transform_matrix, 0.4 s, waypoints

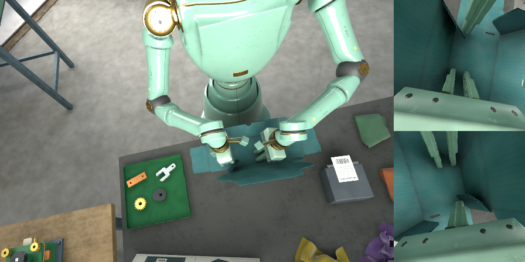R 468 -116 31, 20 23 -95, 98 -5 19, 0. L 468 -10 18, -1 -43 -90, -100 5 -1, 19. Base. Camera 737 -169 941, -42 -5 -91, 18 97 -14
right matrix: -0.002 0.980 0.199 0.468 0.972 -0.045 0.232 -0.116 0.236 0.194 -0.952 0.031; gripper: 0.000
left matrix: -0.050 -0.999 -0.012 0.468 -0.900 0.051 -0.433 -0.010 0.433 -0.011 -0.902 0.018; gripper: 0.019
base: 0.000 0.000 0.000

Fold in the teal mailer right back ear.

right matrix: 0.008 0.979 0.202 0.482 0.983 -0.046 0.180 -0.111 0.185 0.197 -0.963 0.023
left matrix: -0.049 -0.999 -0.018 0.466 -0.905 0.052 -0.422 -0.009 0.423 -0.004 -0.906 0.005; gripper: 0.020
